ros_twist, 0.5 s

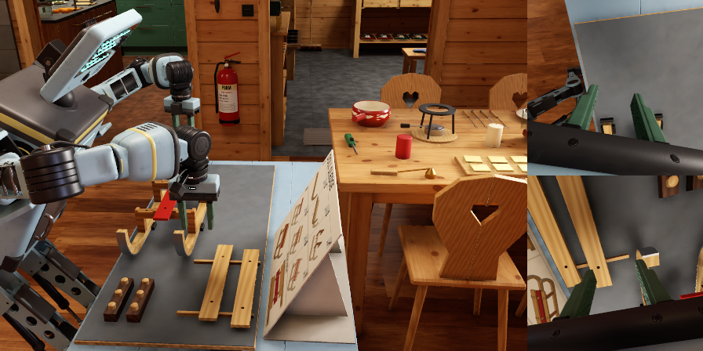R 522 -241 149, 0 1 -100, -100 1 0, 52. L 382 326 168, 0 -1 -100, 94 -34 0, 44. Base. Camera 746 -1314 777, -5 91 -42, 100 5 -1

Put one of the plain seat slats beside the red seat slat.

right_twist: {linear: {x: 0.084, y: -0.148, z: -0.106}, angular: {x: 0.01, y: -0.01, z: -0.02}}
right_gripper: {position: 0.052}
left_twist: {linear: {x: 0.000, y: 0.000, z: 0.000}, angular: {x: 0.00, y: 0.00, z: 0.00}}
left_gripper: {position: 0.044}
cmd_vel: {linear: {x: 0.000, y: 0.000}, angular: {z: 0.000}}
